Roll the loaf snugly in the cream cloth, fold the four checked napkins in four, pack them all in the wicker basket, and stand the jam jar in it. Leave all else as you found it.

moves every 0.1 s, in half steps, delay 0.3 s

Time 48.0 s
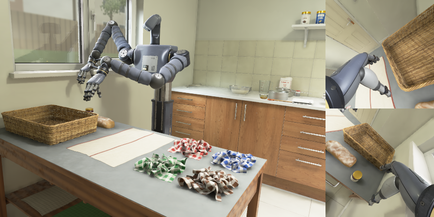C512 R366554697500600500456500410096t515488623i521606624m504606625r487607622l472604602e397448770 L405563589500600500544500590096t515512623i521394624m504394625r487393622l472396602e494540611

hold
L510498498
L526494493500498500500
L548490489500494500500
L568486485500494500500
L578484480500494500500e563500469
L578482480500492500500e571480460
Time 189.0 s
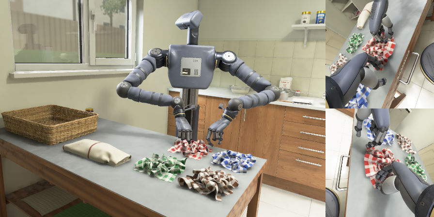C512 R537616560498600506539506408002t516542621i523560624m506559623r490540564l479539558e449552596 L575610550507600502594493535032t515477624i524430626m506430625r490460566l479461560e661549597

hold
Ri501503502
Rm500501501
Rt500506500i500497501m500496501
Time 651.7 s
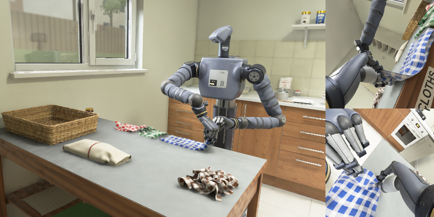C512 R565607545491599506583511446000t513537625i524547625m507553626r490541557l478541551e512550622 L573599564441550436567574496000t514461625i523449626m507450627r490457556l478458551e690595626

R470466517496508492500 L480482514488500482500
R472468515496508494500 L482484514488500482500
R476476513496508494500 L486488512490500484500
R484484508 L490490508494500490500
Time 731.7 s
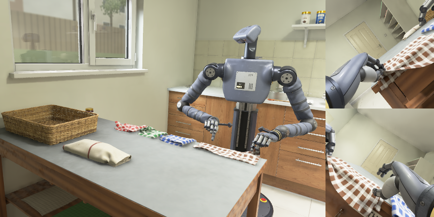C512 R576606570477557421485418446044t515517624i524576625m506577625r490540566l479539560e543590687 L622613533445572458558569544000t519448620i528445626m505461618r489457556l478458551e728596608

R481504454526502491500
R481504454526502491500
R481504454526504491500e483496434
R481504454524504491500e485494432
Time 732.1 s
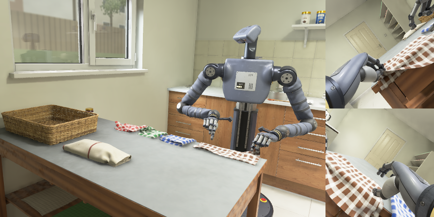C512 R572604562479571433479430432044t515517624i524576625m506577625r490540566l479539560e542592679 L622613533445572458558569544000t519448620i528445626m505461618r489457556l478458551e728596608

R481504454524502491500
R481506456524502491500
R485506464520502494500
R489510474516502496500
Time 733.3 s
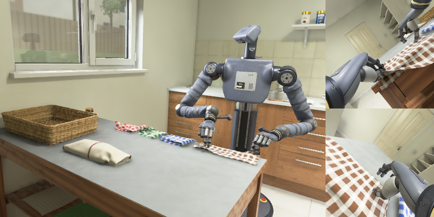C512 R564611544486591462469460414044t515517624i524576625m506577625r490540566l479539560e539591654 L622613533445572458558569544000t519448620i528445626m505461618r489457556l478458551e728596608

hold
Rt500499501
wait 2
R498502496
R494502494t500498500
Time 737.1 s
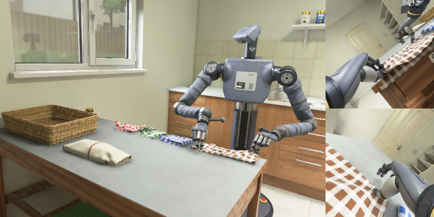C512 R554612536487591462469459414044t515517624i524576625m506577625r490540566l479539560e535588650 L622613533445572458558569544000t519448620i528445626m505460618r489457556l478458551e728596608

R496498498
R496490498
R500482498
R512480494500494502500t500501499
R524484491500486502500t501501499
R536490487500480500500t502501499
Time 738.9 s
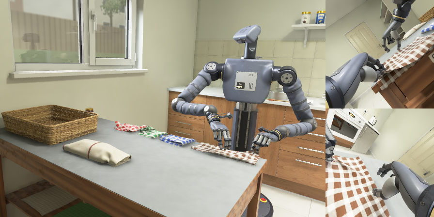C512 R580607526506592462517461409044t515517624i524576625m506577625r490540566l479539560e531579635 L622613533445572458558569544000t519448620i528445626m505461618r489457556l478458551e728596608

R550498481502472500500
R544500483500478498500
R538504483500484498500e509478466
R534512485
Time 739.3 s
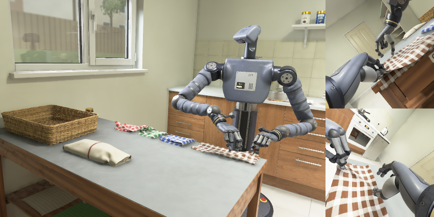C512 R593607521515593465539462416044t515517624i524576625m506577625r490540566l479539560e530573625 L622613533445572458558569544000t519448620i528445626m505461618r489457556l478458551e728596608

R526514487
R520514492
R514508494500500500500
R508504496
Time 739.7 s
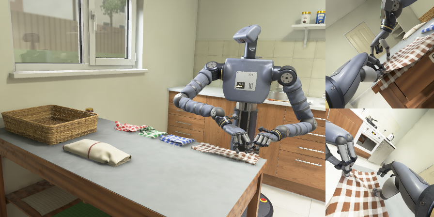C512 R601608518519593467547462420044t515517624i524576625m506577625r490540566l479539560e533569618 L622613533445572458558569544000t519448620i528445626m505461618r489457556l478458551e728596608

hold
hold
hold
R502502500
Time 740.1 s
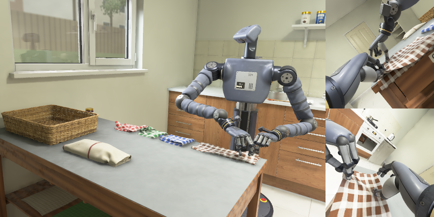C512 R604610516519593467547463420044t515517624i524576625m506577625r490540566l479539560e536570616 L622613533445572458558569544000t519448620i528445626m505461618r489457556l478458551e728596608

R504506498
R506510496
R508514496500498500500
R508512496
R506506496
R502504498
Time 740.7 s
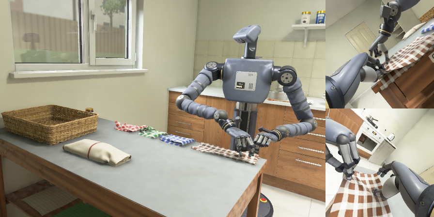C512 R604611516519593467547462420044t515517624i524576625m506577625r490540566l479539560e537571615 L622613533445572458558569544000t519448620i528445626m505461618r489457556l478458551e728596608

hold
hold
R498502498t500500501
R496502496
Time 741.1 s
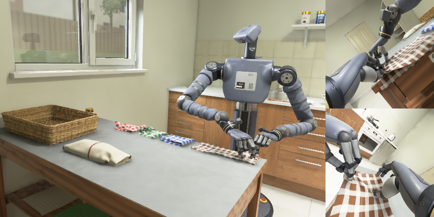C512 R606613515519593468547462420044t515517624i524576625m506577625r490540566l479539560e538571614 L622613533445572458558569544000t519448620i528445626m505461618r489457556l478458551e728596608

R494504492
R494504490
R494504488
R492504488
R492504490500502500500t498498500
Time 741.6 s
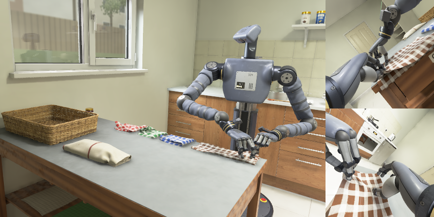C512 R605613515519593468547463420043t516518625i524576625m506577625r490540566l479539560e538571614 L622613533445572458558569544000t519448620i528445626m505461618r489457556l478458551e728596608

R492504490
R492506488t497498500
R492506488t497498500
R492506492t496498500
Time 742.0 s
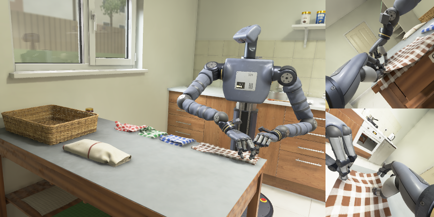C512 R604613513519593468547463420043t517519625i524576625m506577625r490540566l479539560e538570613 L622613533445572458558569544000t519448620i528445626m505460618r489457556l478458551e728596608

R494506494
R494506496
Rt495497499
hold
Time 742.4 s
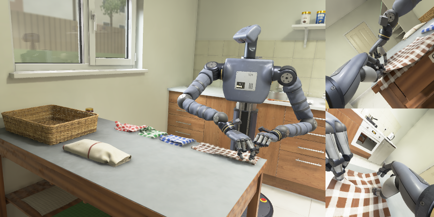C512 R603613511519593468547463420043t517518625i524576625m506577625r490540566l479539560e538569611 L622613533445572458558569544000t519448620i528445626m505460618r489457556l478458551e728596608

Rt495497500
hold
Lt501477485i492519491m500503498
Rt495497500 Lt499487492i493514494m500496501r500500502l501501501
Rt495496500 Lt498509502i498499499m501483506r500501504l501501503
Lt498525504i501488500m501474507r500501506l501502504
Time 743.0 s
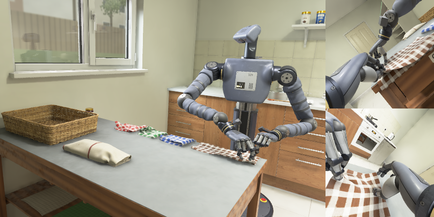C512 R603613510519593468547462420043t516518624i524576625m506577625r490540566l479539560e538569611 L622613533445572458558569544000t519448620i528445626m505460618r489457556l478458551e728596608

Lt497529505i499488500m501473508l501502507
Lt494530505i498492499m502475506
Rt498496500 Lt498511502i499498499m501492502r500500502
Lt500501500i500502499m500499500r500500502l500500501
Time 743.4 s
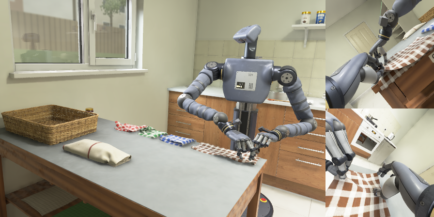C512 R603613510519593468547462420043t514518624i524576625m506577625r490540566l479539560e538569611 L622613533445572458558569544004t518459622i525436626m506443623r490459561l479460555e728596608

Lt500496500m500504500
Rt499495501 Lm500503499r500500502
Lr500501501
Rt500495501
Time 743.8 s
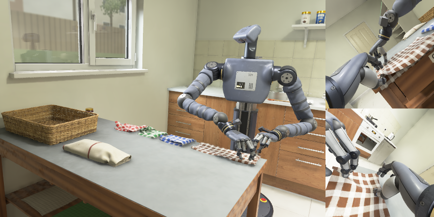C512 R602613510519593467547462420043t513518624i524576625m506577625r490540566l479539560e538569611 L622613533445572458558569544030t515476625i524432625m507430626r490459564l479461559e728596608

Lr500501501
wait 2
R496504500t500495500 L502500502498498502500
R496500500 L506500506
R496494500t500495500 L508500510498500502500
R498486500502498500500t500499500 L510498512
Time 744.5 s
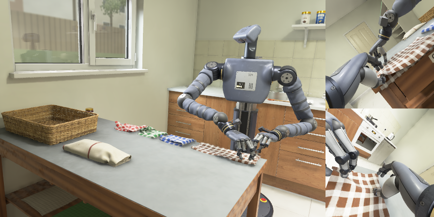C512 R602613510519593467547462420044t514518625i524576625m506577625r490540566l479539560e538568611 L622613533445572458558569544026t515474625i524433625m507433625r490460566l479461559e728596608

R502480500504496502500t501508499i499498500m500497499r500500499l500500499 L512498514498500502500
R504478502506492504500t501504500i500499500m500499500r500501500l501500500 L514498516498500504500
R504476504510488508500t501508499i499496500m500496500r500500499l500500499 L514500516
R506476504514484512500t500499500i500500501m500500501r500500501l500500501 L514500514498500502500
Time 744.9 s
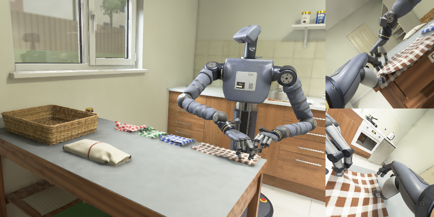C512 R602611510519593468547463420047t514514625i524576625m506577625r490540566l479539560e538567611 L623613535444571457556570543026t515474625i524433625m507433625r490460566l479461559e730595611

R508476502516482512500i500501500 L514500512498500502500
R508476504516482512500 L512498514498500504500
R508474504516482512500m500501500 L512498514498500504500
R506476504514484512500l500500499 L512498514
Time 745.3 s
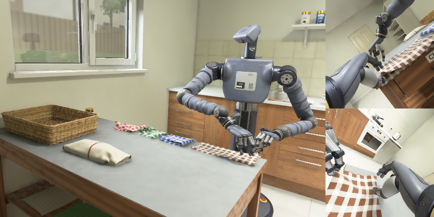C512 R603606511516596477555472422037t515521624i523574625m506574625r490540566l478539559e537560606 L626612538443569456555572542026t515474625i524433625m507433625r490460566l479461559e732594615

R506480502512486510500 L510500512498500502500
R506486502510490508500e510476484 L508500508
R502492500e504482490
hold
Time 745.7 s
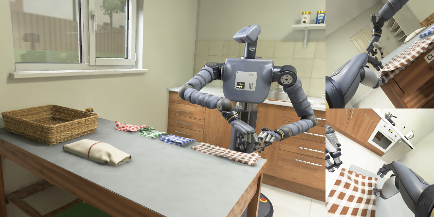C512 R604601512509599489567486427041t515519624i524575625m506575626r490540567l478539560e539552600 L629612541441567455553574541026t515474625i524433625m507433625r490460566l479461559e735592619

R498498500500500500500
hold
Lt500504500i500496500m500496500
L500504500498500502500t500512500i500488500m500488500
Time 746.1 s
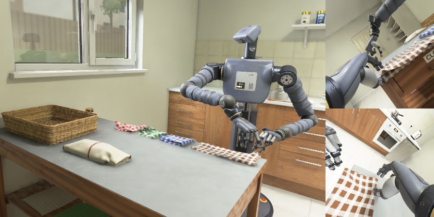C512 R605600513506600494571492430042t515519624i524576625m506575626r490540567l478539559e541549598 L630612542441566455553575541026t515474625i524433625m507433625r490460566l479461559e736591620

L500508498494500506500t500517500i500483500m500483500
L498512496492502510500
L498516496490504514500i500493500
L498518494490504514500
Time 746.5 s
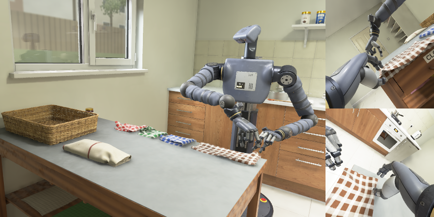C512 R604599513506600494571492430042t515519624i524576625m506575626r490540567l478539559e541549598 L630612542440566454552575540035t515478625i524428625m507428625r490460566l479461559e736591620

L498520496488504514500
L498518496488504514500
L498518496490504516500
L498518494490504516500
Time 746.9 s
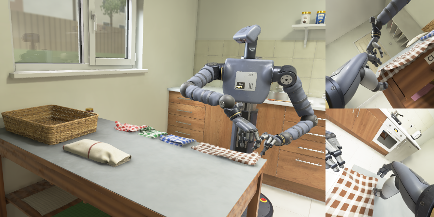C512 R604599513506600494571492430042t515519624i524576625m506575626r490540567l478539559e540549598 L630615541434557452546582534061t514491625i524415625m507415625r490460566l479461559e735592618

L498518494490504514500
L496514492492504510500
L492510488494502508500
L486506482
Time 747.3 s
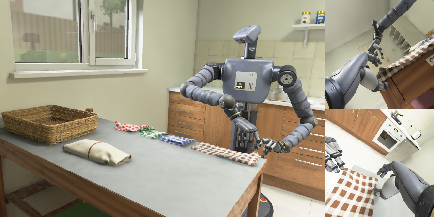C512 R604599513506600494571492430042t515519624i524576625m506575626r490540567l478539559e540549598 L629618540426545449537590525062t514492625i524415625m507415625r490460566l479461559e733594615

L484504478
L483500476
L484502478
L482500478
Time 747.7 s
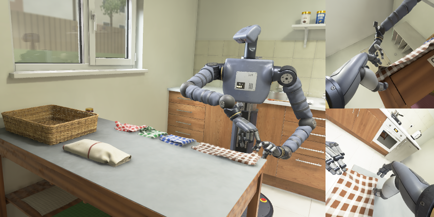C512 R604599513506600494571492430042t515519624i524576625m506575626r490540567l478539559e540549598 L627621537423537449531593521062t514492625i524415625m507415625r490460566l479461559e729596612

L482500478
L486500482
L492500486
L496500494
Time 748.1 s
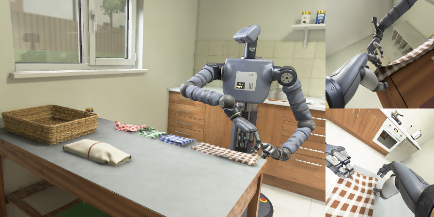C512 R604599513506600494571492430042t515519624i524576625m506575626r490540567l478539559e540549598 L623621532423538449531593521062t514492625i524415625m507415625r490460566l479461559e725598607

L498500498
hold
hold
L500494502498500500500
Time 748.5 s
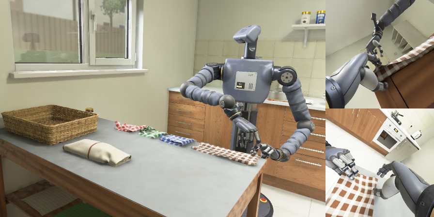C512 R604599513506600494571492430042t515519624i524576625m506575626r490540567l478539559e540549598 L621621529423538449531593521062t514492625i524415625m507415625r490460566l479461559e723598605

L502490502t501493500i500503500m500503500r500500499
L504484502t501497500r501500500
L502482502t500496500i500505500m500505500
L502482502t500497500i500505500m500505500
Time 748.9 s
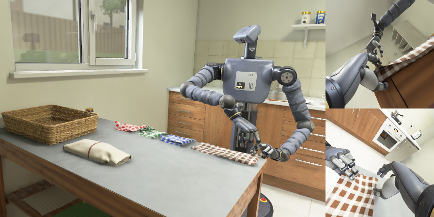C512 R604599513506600494571492430042t515519624i524576625m506575626r490540567l478539559e540549598 L621621529423537449531593521062t514492625i524415625m507415625r490460566l479461559e723598605

L502482502i500505500r499500500
L502482504t500500499i500501500m500501500r499500500
L502482504t500491499i499504500m500504500r500500499l500500499
L502484502t500490498i499505499m500505499r500500497l500500498
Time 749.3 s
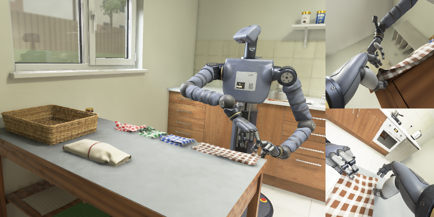C512 R604599513506600494571492430042t515519624i524576625m506575626r490540567l478539559e540549598 L621617530423537449531593520052t515487625i524420625m507420625r491460566l479461559e724598605

L502484502t500489499i500506499m499506499l501500497
L502486502t500504500i501498500m500498500r500500501l500500501
L502490500t500507501m500496501
Ll500500502
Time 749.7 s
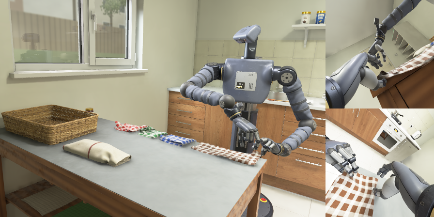C512 R604599513506600494571492430042t515519624i524576625m506575626r490540567l478539559e540549598 L622613530423537449532593520038t515478623i523426625m507426625r490460564l479461558e726597606

L500498500
hold
hold
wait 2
Lt500495500i500505500m500505500
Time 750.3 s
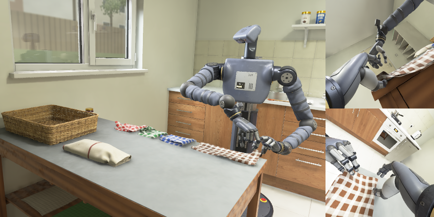C512 R604599513506600494571492430042t515519624i524576625m506575626r490540567l478539559e540549598 L622611530423537449531593520046t515484624i524423625m506423625r490460566l479461559e727597606

hold
Lt500495500i500505500m500505500
Lt500496500i500505500m500505500
Lt500496500i500505500m500505500
Li500505500m500505500
Lt500496500i500505500m500505500
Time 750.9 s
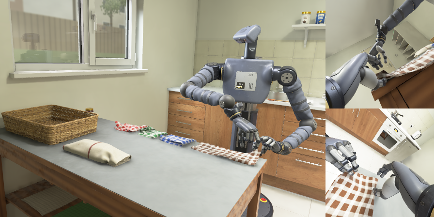C512 R604599513506600494571492430042t515519624i524576625m506575626r490540567l478539559e540549598 L622611530423537449531593520036t515479624i524429625m506428625r490460566l479461559e727597606

Lt500496500i500505500m500505500
Lt500496500i500505500m500505500
Lt500496500i500505500m500505500
Lt499496500i500505500m500505500
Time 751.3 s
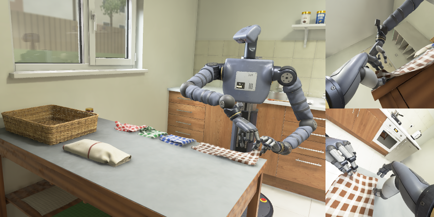C512 R604599513506600494571492430042t515519624i524576625m506575626r490540567l478539559e540549598 L622611530423537449531593520026t515475624i524434625m506434625r490460566l479461559e727597606

Lt499496500i500505500m500505500
Lt500496500i500505500m500505500
Lt500495500i499506500m500505500
Lt500494500i499507500m500506500
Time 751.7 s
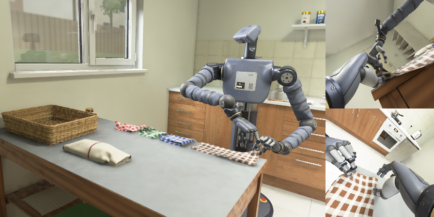C512 R604599513506600494571492430042t515519624i524576625m506575626r490540567l478539559e540549598 L622611530423537449531593520015t515470624i524441625m506440625r490460566l479461559e727597606

Lt501493500i499508499m500506500
Lt500494500i500508498m500506500
Lt500494499m500505499
Lt500492499m500504499
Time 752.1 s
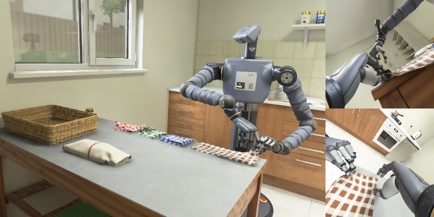C512 R604599513506600494571492430042t515519624i524576625m506575626r490540567l478539559e540549598 L622611530423537449531593520003t515465625i524447626m506448626r490460566l479461559e727597606

Lt502485495i497507497m499507496
Lt504470488i495513494m498514492r500500498l500500498
Lt506459478i493518491m497521487r500500497l501500497
Lt506458477i492517491m497522486r500500497
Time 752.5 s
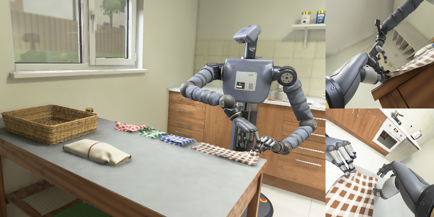C512 R604599513506600494571492430042t515519624i524576625m506575626r490540567l478539559e540549598 L622611530423537449531593520000t514463626i525451625m507450627r490460566l479461559e727597606

Li492515492r500500497l501499497
Lr500500497
Li493516491r500500497l500500498
Lr500500497l500500498
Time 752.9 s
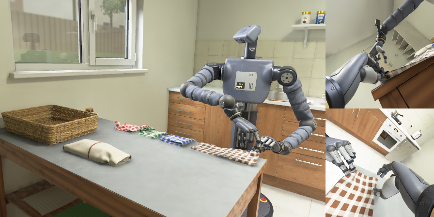C512 R604599513506600494571492430042t515519624i524576625m506575626r490540567l478539559e540549598 L622611530423537449531593520000t514461625i524455624m506450627r490460563l479461556e727597606

Ll500500498
R502500500500498500500 L498498502r500499498l500499498
R506500500502494504500 L496494502498500496500
R510500500506490508500 L494490502494500492500r500499499l500499499
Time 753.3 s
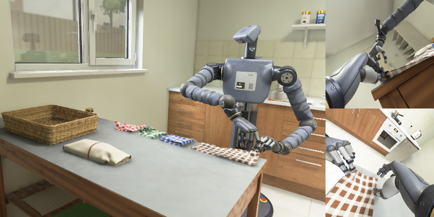C512 R604599513506600494571492430042t515519624i524576625m506575626r490540567l478539559e540549598 L622611530423537449531593520000t514461625i524455624m506450627r490460559l479460553e727597606

R514500498510486512500 L494484502492500488500r499499499l500499499
R516504498510484512500 L490480502492502486500
R516504498510484512500 L488478504490502482500r499499499l500499499
R516506500508484512500 L484478508486500480500r500499499
